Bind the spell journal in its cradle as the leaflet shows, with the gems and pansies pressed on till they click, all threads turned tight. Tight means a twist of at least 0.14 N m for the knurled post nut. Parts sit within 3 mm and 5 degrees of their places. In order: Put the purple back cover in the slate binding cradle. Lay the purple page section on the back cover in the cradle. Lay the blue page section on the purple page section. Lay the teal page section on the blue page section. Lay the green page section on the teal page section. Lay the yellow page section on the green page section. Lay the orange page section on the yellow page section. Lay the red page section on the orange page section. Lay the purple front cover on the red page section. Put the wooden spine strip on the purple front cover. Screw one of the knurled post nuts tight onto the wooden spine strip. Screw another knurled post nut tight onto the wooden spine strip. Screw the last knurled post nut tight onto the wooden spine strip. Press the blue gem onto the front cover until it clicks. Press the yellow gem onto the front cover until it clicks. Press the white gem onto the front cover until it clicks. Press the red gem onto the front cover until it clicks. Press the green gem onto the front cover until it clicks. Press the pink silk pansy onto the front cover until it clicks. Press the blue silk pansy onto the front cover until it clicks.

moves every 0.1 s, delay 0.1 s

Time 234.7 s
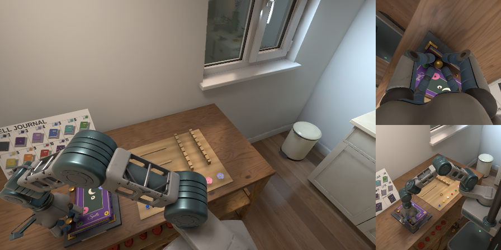C543 R387677311500600500471500596030t500476657i525500658m500524657r475500658e448574308

R500500500500479500500t500505498i491500496m500492497r509500496
R500501500500483500500t500502499i496500498m500497499r504500498
R500502500t500503501i497500501m500497501r503500501
R500502500
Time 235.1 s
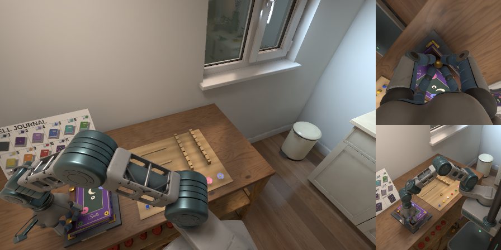C543 R387677311500600500452500588022t500479656i519500655m500520656r480500655e448574308

Rt500503501i499500502
Rt500505500i496500500m500496500r499500500
Rt500505500i495500500m500501500
Rt500504498i493500497m500493497r508500497
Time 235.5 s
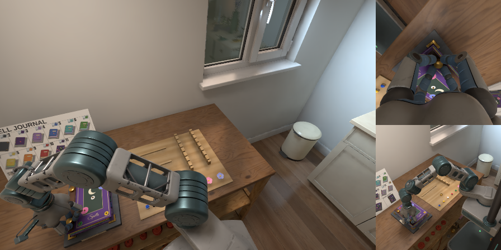C543 R387677311500600500452500588019t500482658i519500658m500520658r480500657e448574308

Rt500513492i479500488m500478488r523500489
Rt500521486i467500477m500466478r534500479
R500500500500502500500t500520488i469500479m500469480r531500481
R500500500500512500500i469500479m500469479r531500480
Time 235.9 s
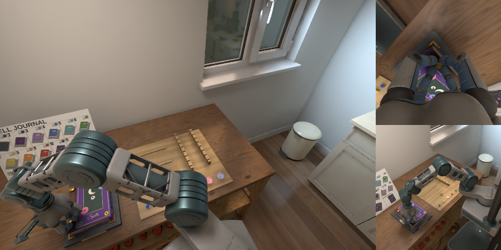C543 R387678311500600500452500588015t500483656i517500657m500518657r483500657e448574308

R500500501500520500500t500521487i466500476m500466476r534500477
R500500501500516500500t500522486i465500475m500465475r535500476
R501500501500508500500
Ri466500475r535500475
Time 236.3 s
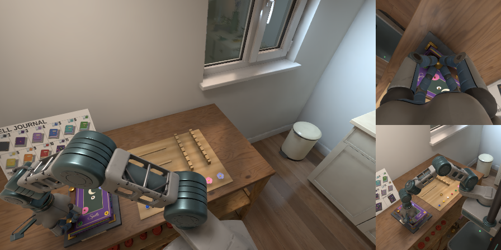C543 R387678311500600500470500595015t500484656i516500657m500518657r482500657e448574308

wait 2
Rt500511494i481500489m500481489r519500489
Rt500499500i500500501m500501500r501500500
R501500501t500498500i502500500m500502500r498500500
Rt500498500i503500500m500502500r498500500
Ri501500499
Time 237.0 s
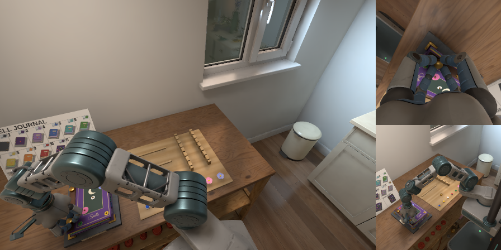C543 R387678311500600500471500596020t500481656i520500658m500520657r480500657e448574308

Rm500501500
R500499500
R500498500
R500497500t500497499i502500499m500503500r497500500
hold
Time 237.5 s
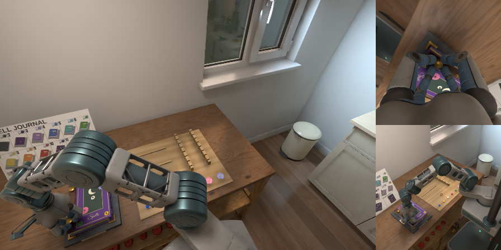C543 R387677311500600500471500596023t500480656i520500657m500521657r479500657e448574308

hold
Rt500498501i503500500m500502500r498500500
hold
Rt500498501i502500501
Rt500499501r499500500
Rt500499501i501500501
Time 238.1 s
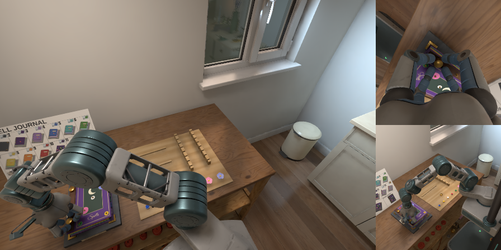C543 R387677311500600500471500596030t500476657i524500657m500524657r476500657e448574308

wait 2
R501488501500495500500t500498500i502500500m500502500r498500500
R505477503500489500500
R521478510500482500500
R537489518500477500500
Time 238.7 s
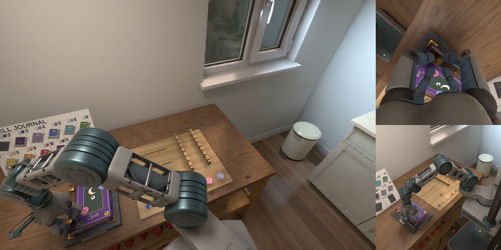C543 R388672312500600500464500593033t500474657i526500658m500526657r474500657e451571308

R548496525500475500500
R553499528499475500500e541484522
R554500528500475499500e542486520
R555500528500475499500
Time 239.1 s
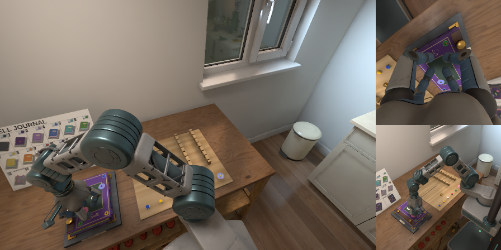C543 R408670322499600500431500573034t500473657i527500658m500526657r474500657e470562317

R554499527500474499500
R554499528500474500500
R554500528500475499500
R554500528500475499500
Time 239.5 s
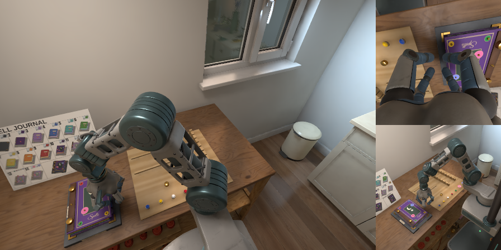C543 R431669334499600500410499543034t500473657i527500658m500526657r474500657e487557323

R553500528500475499500
R554500528499475499500
R553501526500474499500
R550504525500474500500
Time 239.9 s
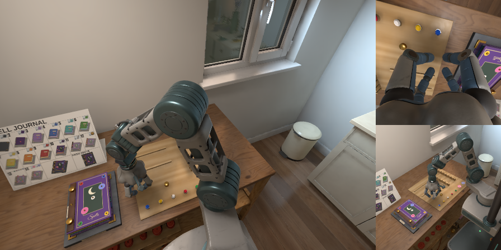C543 R453670345500600499400500508034t500473657i527500658m500526657r474500657e504554327

R542511521500475500500
R533517517500475499500
R524522513500474499500
R517523510501475500500
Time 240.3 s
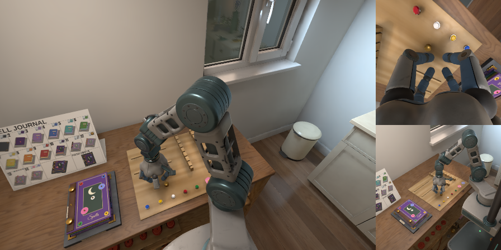C543 R469675353500600499404499471034t500473658i527500658m500526657r474500657e510555331

R513520507501477500500
R510516504501480500500
R507511503500485500500
R504507502500491500500
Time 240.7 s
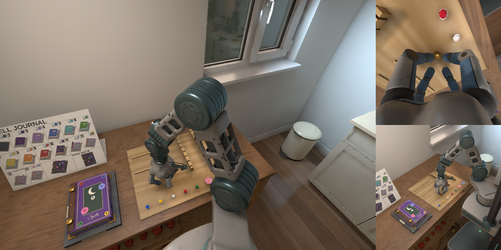C543 R474683356500600499418500443034t500473658i527500658m500526657r474500657e508558335

R502503501500496500500
hold
hold
hold
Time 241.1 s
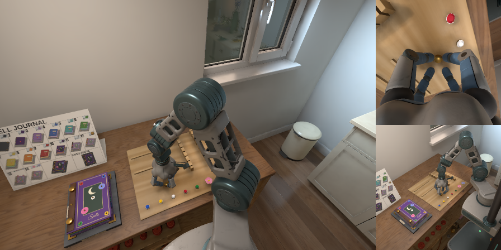C543 R475684356500600499421499438034t500473658i527500658m500526657r474500657e508558335

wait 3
R500508500501499500500
R499517500
R499518500
R500512501
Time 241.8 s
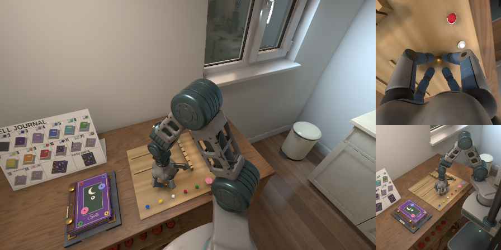C543 R475688356500600500422500438034t500473658i527500658m500526657r474500657e504561337

R500506500
R500502500
hold
Rt500505500i495500500m500496500r505500500
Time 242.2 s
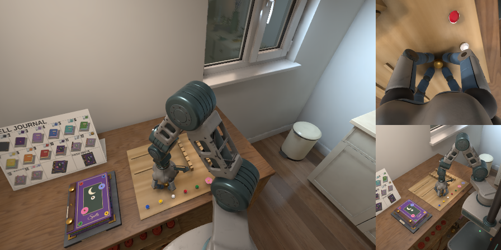C543 R475691357500600500422500438034t500473657i527500658m500526657r474500657e503561338

hold
Rt500505500i494500500m500496500
Rt500505500i494500500m500496500r505500500
Rt500505500i494500500m500496500r505500500
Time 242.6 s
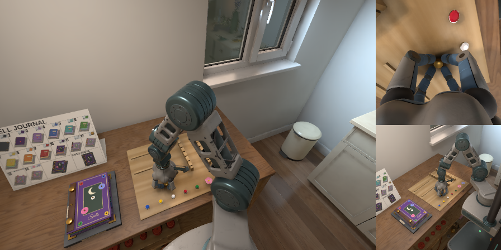C543 R475691357500600500422500438024t500479658i522500658m500522657r479500657e503561338

Rt500505500i494500499m500496500r505500500
Ri494500499m500496500r505500500
Rt500502499i495500498m500498499r503500499
Rt500505497i491500496m500493497r507500496
Rm500492496r508500495
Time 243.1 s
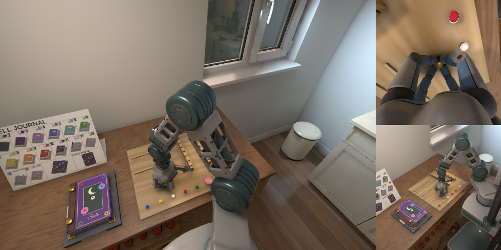C543 R475690357500600500422500438019t500482658i519500658m500520658r482500658e503561338

hold
hold
R500498500m500493497r507500497
R499493500500499500500
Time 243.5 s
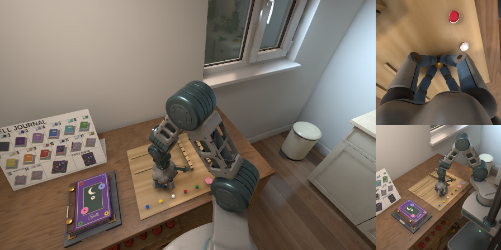C543 R475691357500600500422500438018t500483657i519500658m500519657r482500657e503561338

R494481498500494500500
R487470496500488500500
R482465494500481500500
R479467493500475500500
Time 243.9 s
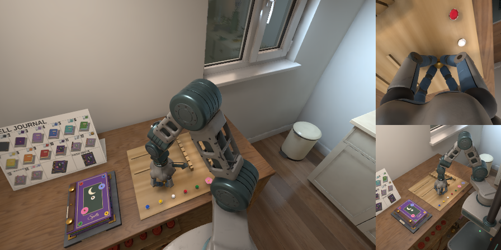C543 R472683356500600500427500431018t500483657i519500658m500519657r482500657e506558335

R472474491500472499500
R462483488500471499500
R452491486500471500500
R446497484500472500500
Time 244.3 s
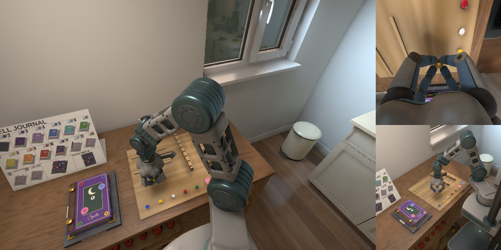C543 R461672352500600500458500409018t500483657i519500658m500519657r482500657e506555330

R444499483500472500500
R443500482500472500500
R444499482500472501500
R444499483500472501500
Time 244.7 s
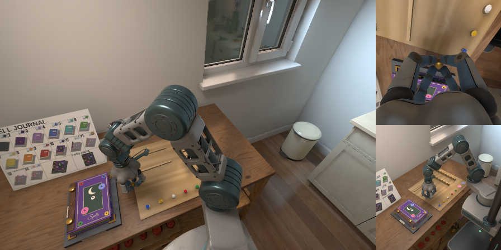C543 R438671345501600500498500400018t500483657i519500658m500519657r482500657e490559328

R444499483500471501500
R444500482500471501500e462521493
R444500482500472501500
R444499482500472501500
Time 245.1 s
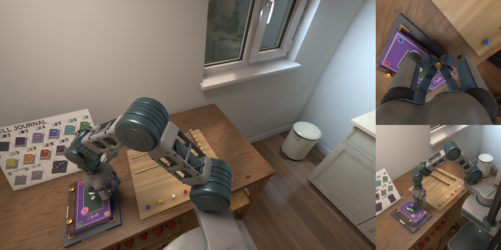C543 R412671337500600500543500410018t500483657i519500658m500519657r482500657e470569324

R443499483501472501500
R445500483501472501500
R451502485500475501500
R459504487500478501500
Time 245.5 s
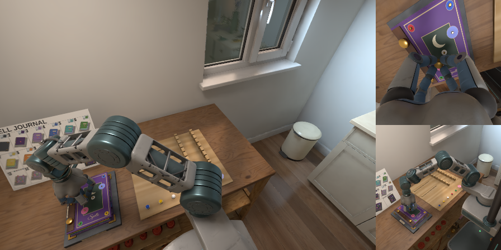C543 R389671330500600500575500434018t500483657i519500658m500519657r482500657e453579319

R475506493500484501500
R491507497501489501500
R500505501
R501501500500498501500
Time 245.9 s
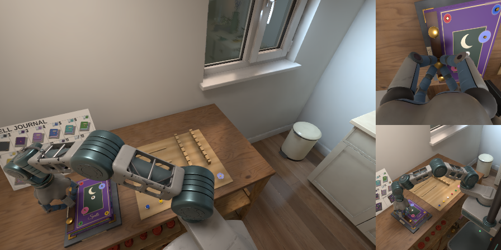C543 R380674327500600500588500452018t500483657i519500658m500519657r482500657e447584318

R500500500
hold
hold
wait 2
R500503500
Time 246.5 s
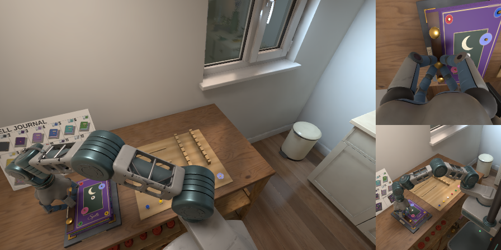C543 R380674327499600500588500452018t500483657i519500658m500519657r482500657e448584318

R500507500
R499508500
R500507500
hold
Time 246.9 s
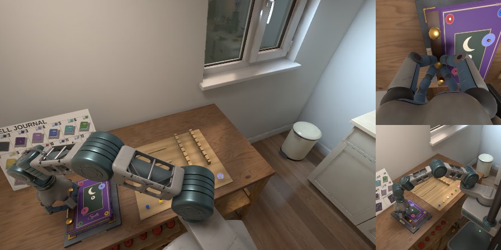C543 R380677327499600500588500452017t500483657i518500658m500519657r482500657e447585318

R500501500500504500500
R500502500500525500500
R500502500500548500500m500492496r506500497
R501501500500560500500
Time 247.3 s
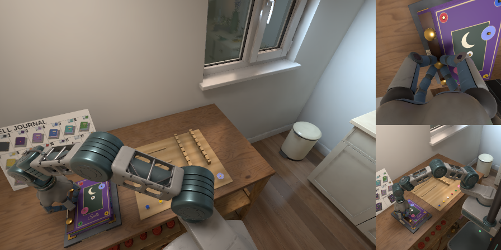C543 R380677327499600500567501426017t500483657i518500658m500519657r482500657e446585318

R501501500500563500500
R501501500500563500500
R501501500500563500500
R501501500499563499500
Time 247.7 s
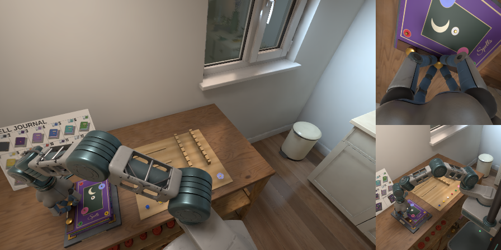C543 R380677327499600501495501400017t500483657i518500658m500519657r482500657e446583317

R501501500499563500500
R501501500500563500500e499501500
R501501500500563500500
R501501500499562500500
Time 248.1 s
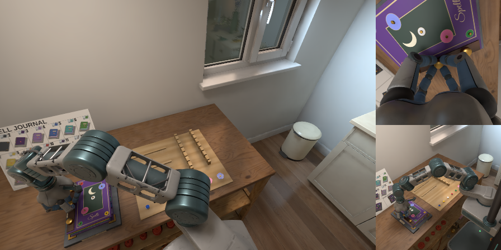C543 R380677327500600501413500451017t500483657i518500658m500519657r482500657e445582316

R500501500499562500500
R500501500500563500500
R501501499500563500500
R500501499500563500500
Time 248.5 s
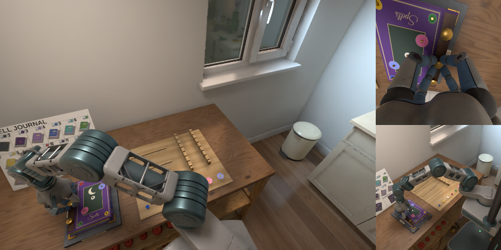C543 R380677327500600500407500538017t500483657i518500658m500519657r482500657e444580315

R500501500499562500500
R500501500500562500500
R500501499500562500500
R500501500500563500500
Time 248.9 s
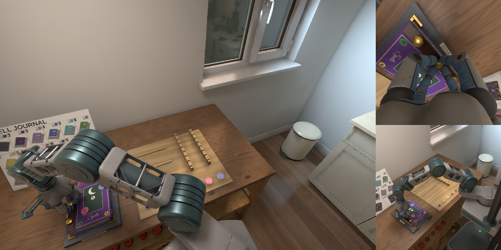C543 R380677327500600500471500596017t500483657i518500658m500519657r482500657e443579313

R500501500500563500500
R500501500500563500500
R500501500500562500500
R500501500500562500500
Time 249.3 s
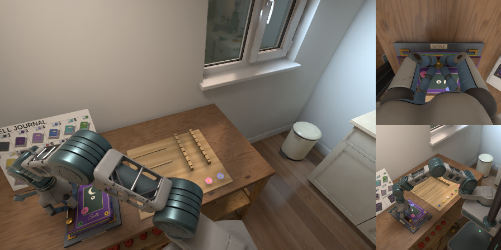C543 R380677327500600500557500582017t500483657i518500658m500519657r482500657e442578312

R500501500500560500500t500503499i494500497m499494497r505500498
R500501500500548500500t500501499i498500499m500498499r502500499
R500501500500532500500t500499500i501500500m500501500r499500500
R500501500500516500500t500497500i503500500m500503500r497500500
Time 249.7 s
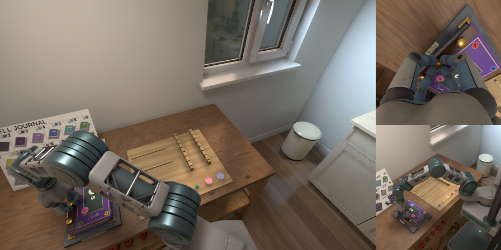C543 R380677327500600500595500531018t500482657i519500658m500519657r482500657e441577311

Rt500496500i504500500m500504500r496500500
hold
Rt500497500i503500500m500501500
hold
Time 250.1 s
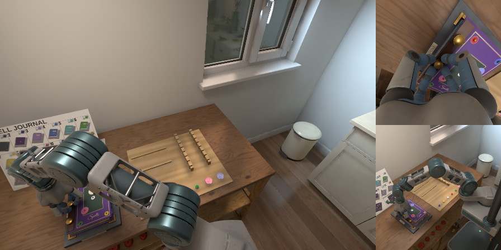C543 R380677327500600500597500523026t500478657i523500658m500523657r478500657e441577310

R500499500500487500500r499500500
R500498500500463500500m500501500
R501498500500445500500
R501498500500438500500
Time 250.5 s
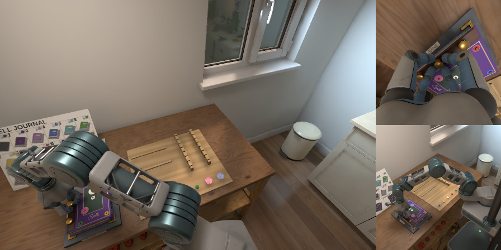C543 R380677327500600500584500554027t500477657i524500658m500523657r477500657e441577311

R501499500500437500500
R500499500500438500500
R500500500500438500500
R500500501500437500500
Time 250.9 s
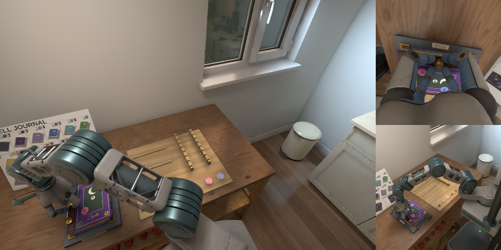C543 R380676327500600500511500599028t500477657i524500658m500524657r477500657e442578312

R500500501500437500500
R500500500500438500500
R500500499500438500500
R500500500500438500500
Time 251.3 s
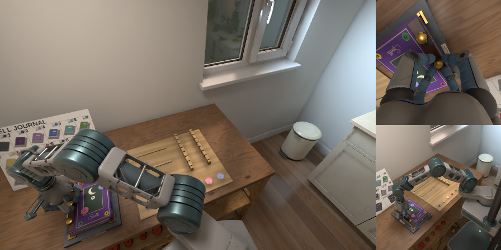C543 R380677327500600500429500570028t500477657i524500658m500524657r477500657e443579314

R500500500500438499500
R500500500500438499500
R500499500500437500500e504506505
R501500500500437500500
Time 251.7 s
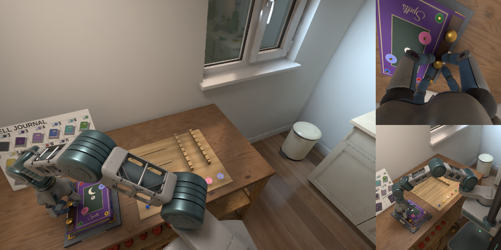C543 R380677327500600500403500477028t500477657i524500658m500524657r477500657e445581315

R501500501500438500500
R500500499500438500500
R500500500500438500500
R500500500500437500500
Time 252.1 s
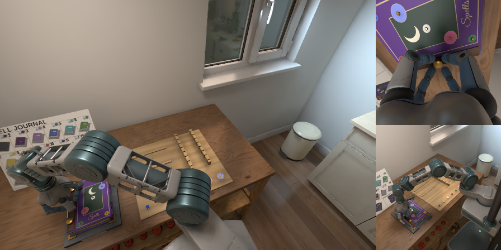C543 R380677327500600500457500410028t500477657i524500658m500524657r477500657e446583316

R500500500500437500500
R500500500500438500500
R500499500500438500500
R500500500500438500500
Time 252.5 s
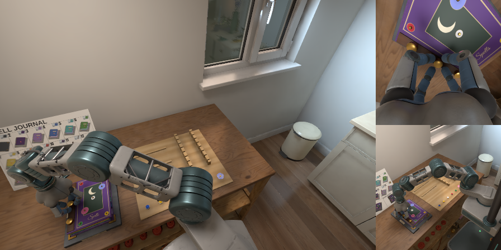C543 R380677327500600500533500406028t500477657i524500658m500524657r477500657e446584317

R501501500500446500500t500504500i494500499m500496500r504500500
R501501500500460500500
R500500500500476501500t500504500
Rt500499500i495500500m500496500r504500500
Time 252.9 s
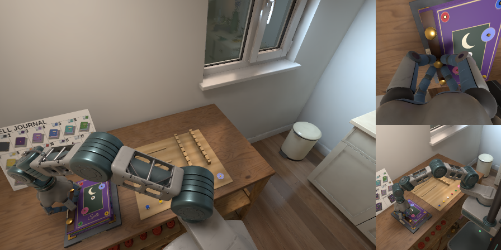C543 R380677327500600500585500448022t500480657i520500657m500521657r480500657e447585318

R500500500500498500500t500499500i501500500r504500500
Ri501500500m500496501r499500500
Ri498500499m500501500r501500500
Rt500503499i492500498m500496498r505500498
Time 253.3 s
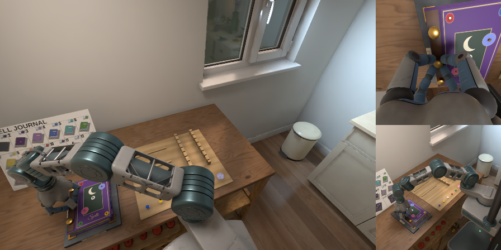C543 R380677327500600500588500452021t500479657i520500658m500519658r481500658e447585318

R500500500500504500500t500505498i491500497m500494497r507500497
R500500500500525500500t500503498i493500497m500495497r506500497
R500500500500548500500t500502499m500496498
R500500500500560500500i493500497e500499499
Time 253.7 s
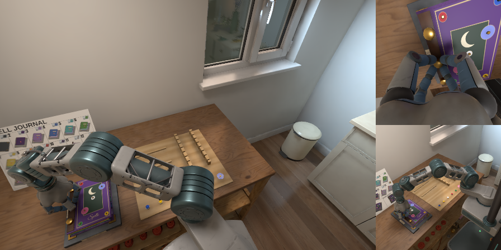C543 R380677327500600500574500433018t500481657i518500658m500518657r482500657e447585317

R500500500500562500500t500503499m500495498r507500497
R500499500500562500500i492500497
R500500500500563500500i491500496m500494497
R500500500500563500500r508500497
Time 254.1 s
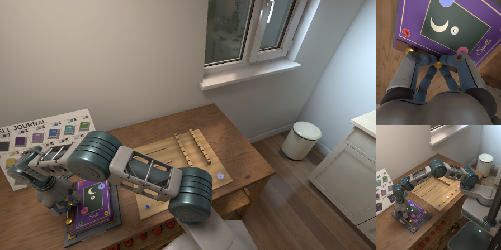C543 R380677327500600500495500400018t500481657i518500658m500518657r482500657e446583317

R500500500500563500500
R500500500500562500500
R501500500500562500500
R501499500500562500500
